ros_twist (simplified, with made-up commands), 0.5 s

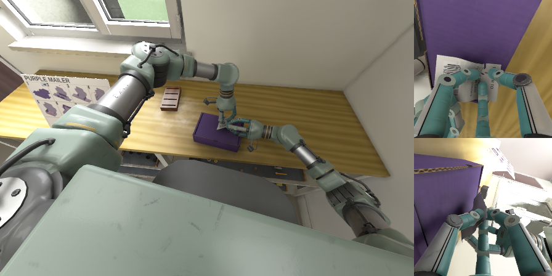R 491 13 124, 9 97 -20, 28 17 94, 0, tips 0 -7 147, 6 5 146, -6 4 146. L 545 44 94, -12 -9 -99, 71 69 -15, 18, tips 0 19 147, 13 -8 145, -14 -9 146. Base. Head 15 59. Camera 91 16 661, 49 13 -86, 26 -97 0

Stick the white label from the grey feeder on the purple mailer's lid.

right_twist: {linear: {x: -0.007, y: -0.001, z: -0.003}, angular: {x: 0.09, y: 0.22, z: -0.06}}
right_gripper: {position: 0.000}
right_thumb: {thumb_x: 0.000, thumb_y: 0.000, thumb_z: 0.000}
right_index: {index_x: 0.000, index_y: 0.000, index_z: 0.000}
right_middle: {middle_x: 0.000, middle_y: 0.000, middle_z: 0.000}
left_twist: {linear: {x: 0.007, y: -0.005, z: 0.010}, angular: {x: -0.20, y: -0.12, z: -0.18}}
left_gripper: {position: 0.010}
left_thumb: {thumb_x: 0.000, thumb_y: -0.011, thumb_z: 0.000}
left_index: {index_x: -0.012, index_y: 0.006, index_z: 0.000}
left_middle: {middle_x: 0.012, middle_y: 0.006, middle_z: -0.001}
cmd_vel: {linear: {x: 0.000, y: 0.000}, angular: {z: 0.000}}
head: {pan: 0.00, tilt: 0.00}
